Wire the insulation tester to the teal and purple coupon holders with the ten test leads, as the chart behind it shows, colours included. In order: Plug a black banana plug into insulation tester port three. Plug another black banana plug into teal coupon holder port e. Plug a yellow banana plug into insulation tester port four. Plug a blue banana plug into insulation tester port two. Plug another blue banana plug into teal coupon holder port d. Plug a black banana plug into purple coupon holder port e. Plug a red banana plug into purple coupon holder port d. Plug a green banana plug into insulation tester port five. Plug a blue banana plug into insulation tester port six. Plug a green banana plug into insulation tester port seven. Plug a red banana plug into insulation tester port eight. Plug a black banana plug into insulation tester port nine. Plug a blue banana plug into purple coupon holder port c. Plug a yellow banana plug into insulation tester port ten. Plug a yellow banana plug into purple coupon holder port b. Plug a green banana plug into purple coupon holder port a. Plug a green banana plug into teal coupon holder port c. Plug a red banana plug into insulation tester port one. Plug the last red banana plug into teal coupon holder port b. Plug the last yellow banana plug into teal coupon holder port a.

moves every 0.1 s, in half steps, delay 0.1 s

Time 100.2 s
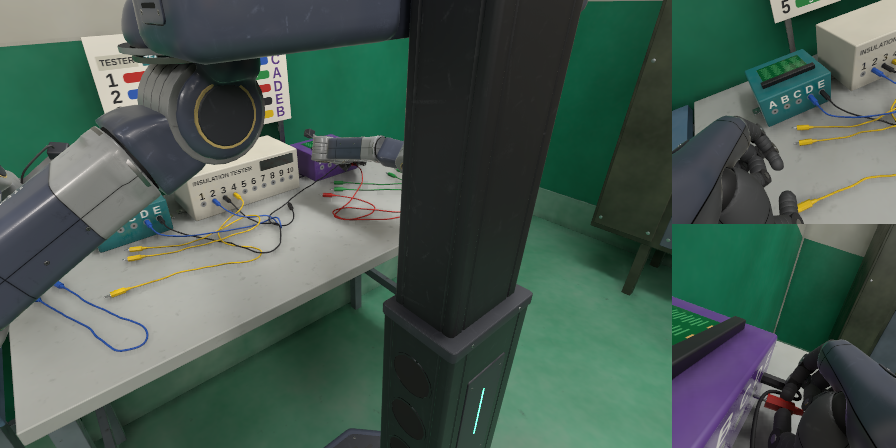C530 R509622565506584555574459554001t517534607i519556608m507546562r490543555l478542551e545580470 L381592411534591522554500416012t517472606i517434608m506457574r490460566l479461560e414552308

R492496506
R492498504500498500500t502514493i502488493
Rt503516491i503486491
R494500502t503518490i503483489
Rt504520488i502481486
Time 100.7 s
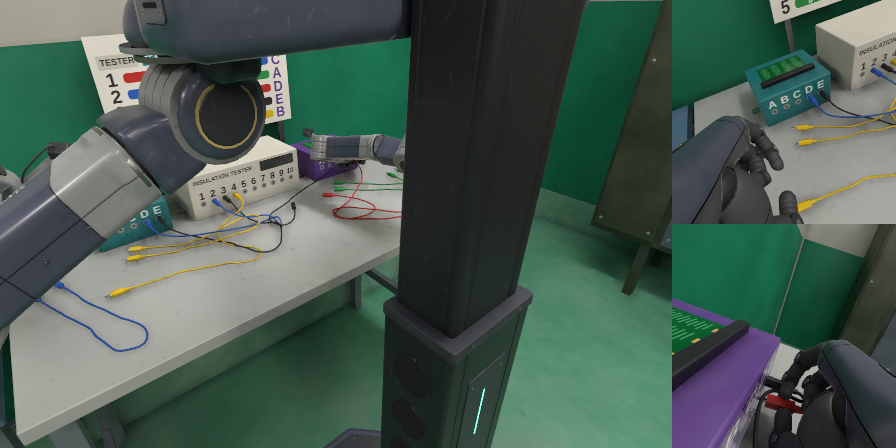C530 R508621566506584555573459554001t516535606i520556609m507546562r490543555l478542551e544579471 L382592411534591522554500416012t517472606i517434608m506457574r490460566l479461560e414552308

Rt504522486i504480485
Rt505523485i505479484
hold
hold
hold
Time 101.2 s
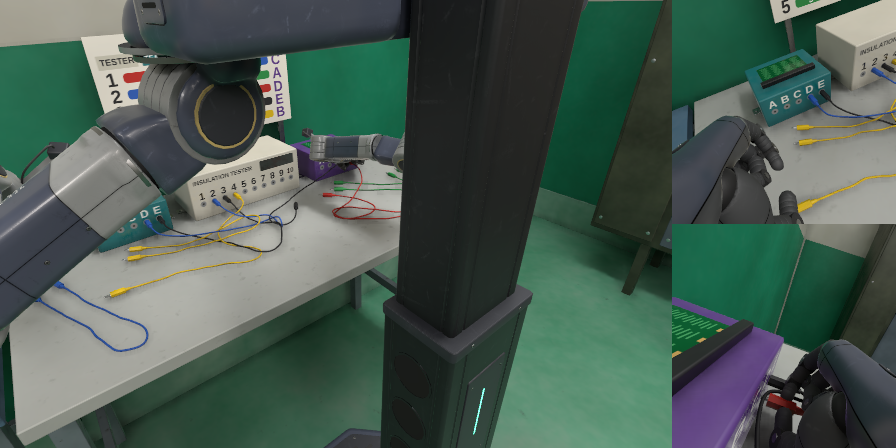C530 R508622566506584555573459555000t516535606i518556608m507546562r490543555l478542551e543579472 L381592411534591522554500416012t517472606i517434608m506457574r490460566l479461560e414552308

R496498504500506500500
R492498508500510500500
R488496510500508500500
R484496514500506500500
R484498514
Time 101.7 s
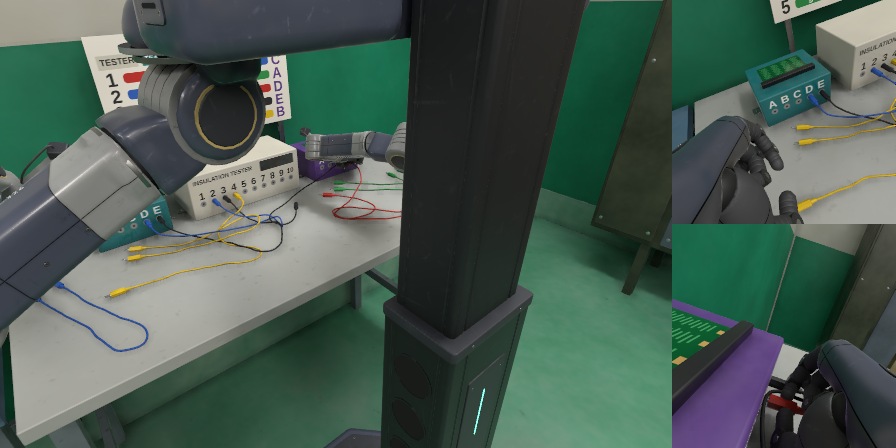C530 R507622567510584554576459550000t515536606i518556608m507546562r490543555l478542551e539576473 L381592410534591522554500416012t517472606i517434608m506457574r490460566l479461560e414552308

R484498514
R484496516
R486496516
R486496514
hold
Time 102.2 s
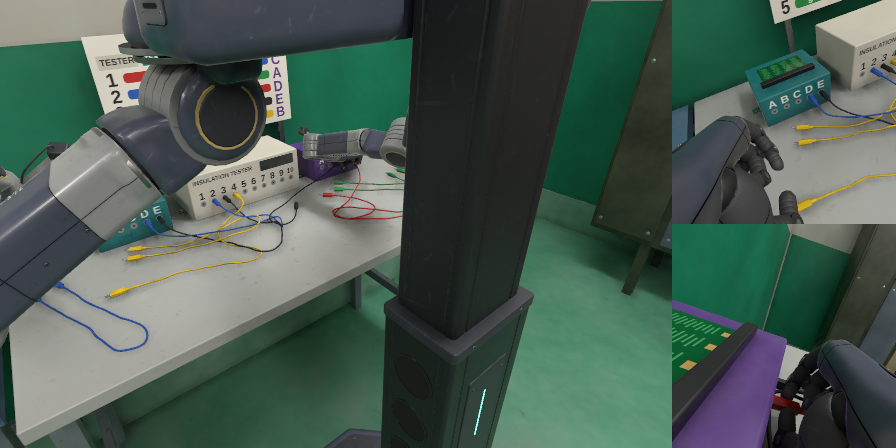C530 R506622568511584553577459548000t513536605i518556608m507546562r490543555l478542551e536574475 L382592410534591522554500416012t517472606i517434608m506457574r490460566l479461560e414552309

R492498508502494502500
R498498502502492502500
R502498498500492500500
R504498496
R502498496500496500500
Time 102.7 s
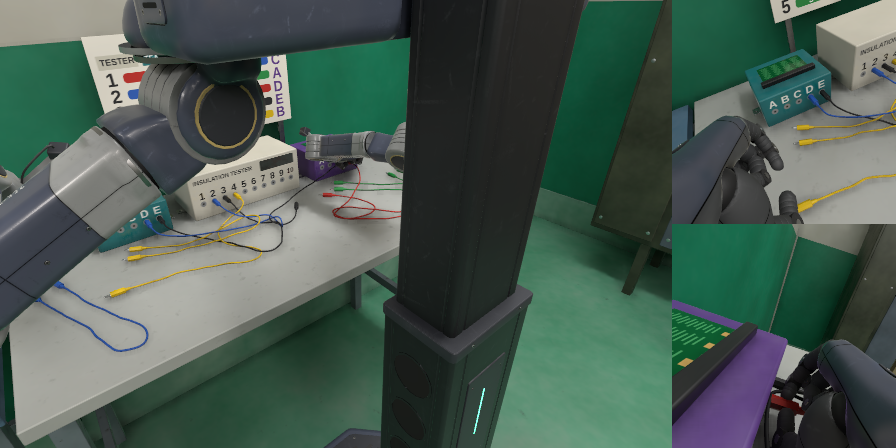C530 R507622568508583555576459551000t514536606i519556608m507546562r490543555l478542551e539577474 L381592411534591522554500416012t517472606i517434608m506457574r490460566l479461560e414552309

R502498498
hold
hold
Rt505521487i504480486
Rt505517490i504483489r500501500
Rt504515492i503485491m500499501r500500501
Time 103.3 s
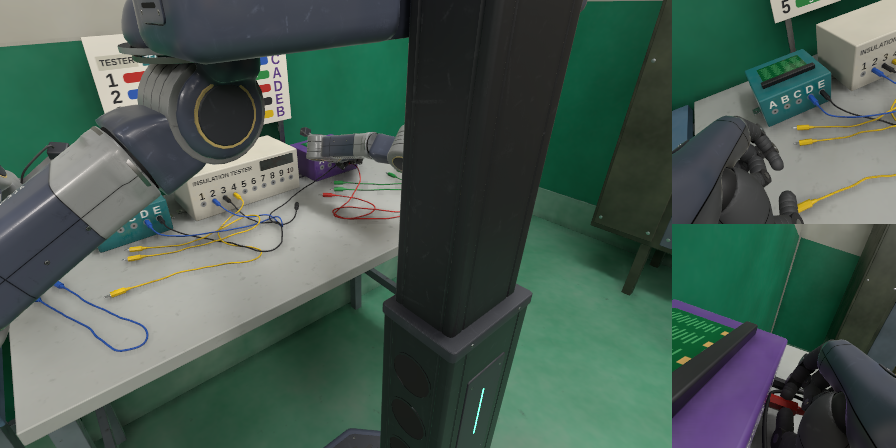C530 R507622567507583555575459552000t515536606i519556608m507546562r490543555l478542551e540577473 L381592411534591522554500416012t517472606i517434608m506457574r490460566l479461560e414552308

Rt503506496i501495495m500499505r500499504l500499501
Rt503497500i500506498m500499507r500499506l501498505
Rt502493502i499509499m499499510r500498506l501498508
Rt502492503i499510500
Rt501493501m500500502r500500502l500499504
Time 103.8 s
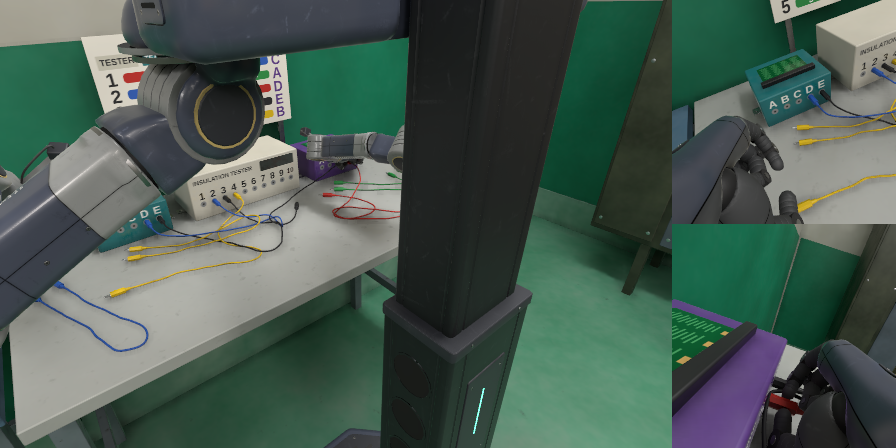C530 R507621567507583555575459552005t517533606i518561607m507544569r490542561l479540555e540577473 L381592411534591522554500416012t517472606i517434608m506457574r490460566l479461560e414552308

Rt500498499i499504501m500500502r500500502
Ri500500501r500500502
Rt500502499r500500502
Rr500500502
R504500496500498500500t500501500i500499500r500499501
R506500492500494500500r500499501
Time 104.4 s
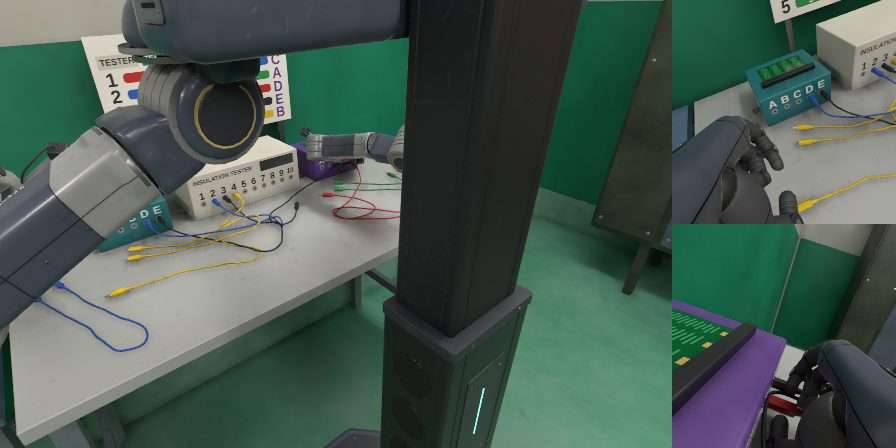C530 R507621567507583555575459552012t518528606i518567608m506544574r490541565l478539559e541577473 L381592411534591522554500416012t517472606i517434608m506457574r490460566l479461560e414552308

R508500490500494500500
hold
hold
hold
Rt500504500i500495500
hold
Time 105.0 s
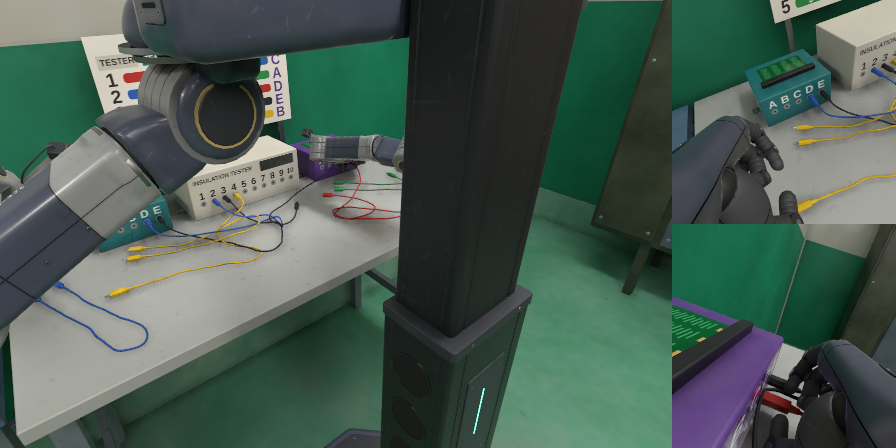C530 R508622566505583555573459555011t518528607i518566608m506544574r490540566l478539559e543579471 L381592411534591522554500416012t517472606i517434608m506457574r490460566l479461560e414552308

Rt500504500i501494500
Ri501494500
Rt500502500i501494500
Rt500499500i501494500
Ri500499499
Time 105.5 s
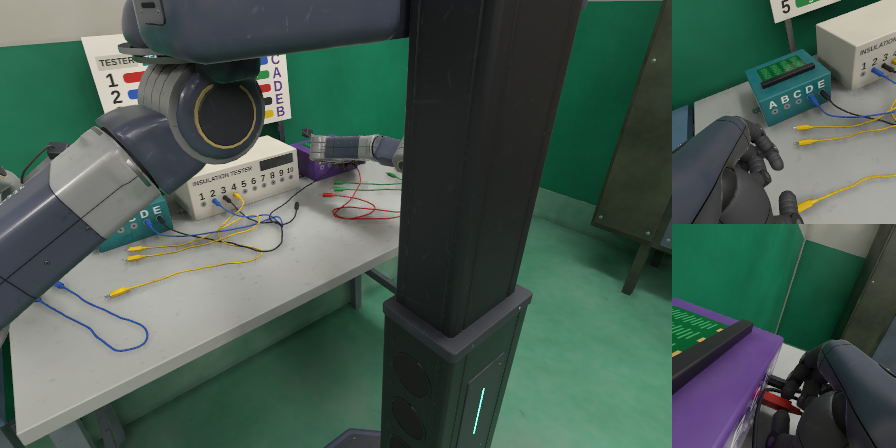C530 R508622566505583555573459555003t518533607i518558609m506544574r490540566l478539559e543579471 L381592411534591522554500416012t517472606i517434608m506457574r490460566l479461560e414552308

Rt501508496i502491495m500500499r500500499l501500499
Rt502518491i503484489m500500497r500500497l501501498
Rt503523486i505479485l501501497
R500498500i504479485m500500497r500500497
R498498500500502500500m500500497r500500497l500500498
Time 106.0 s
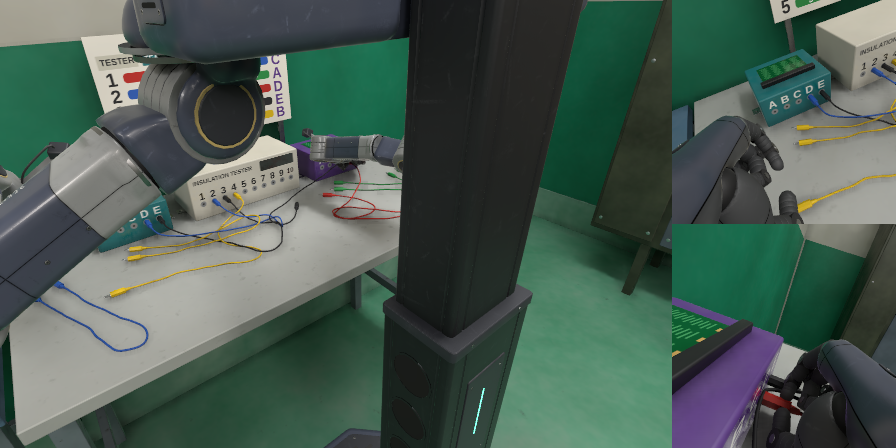C530 R508622566505583555573459555001t518534606i519556608m506544572r490540564l479539558e543579471 L381592411534591522554500416012t517472606i517434608m506457574r490460566l479461560e414552308

R496498502t503522486m500500497r500500497l500500498
R492498506500504500500i505478484m500500497r500500497l500500498
R490496510500504500500m500500497r500500497l500501498
R488496512
R486498512500500502500m500500497r500501498l500501498
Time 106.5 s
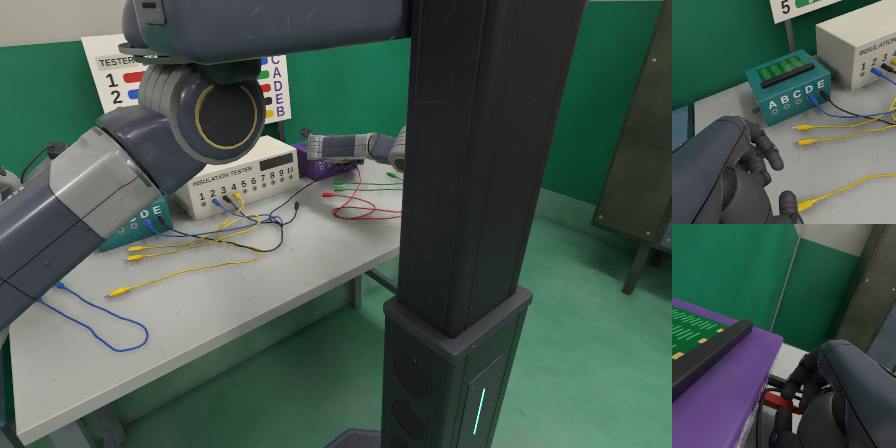C530 R507622566508584554575459552000t516535606i518556608m506544567r490540559l479540554e540578472 L382592411534591522554500416012t517472606i517434608m506457574r490460566l479461560e414552308

R486498514
R486496516
R484496516502498500500m500501498r499501499l500501499
R484496516
hold
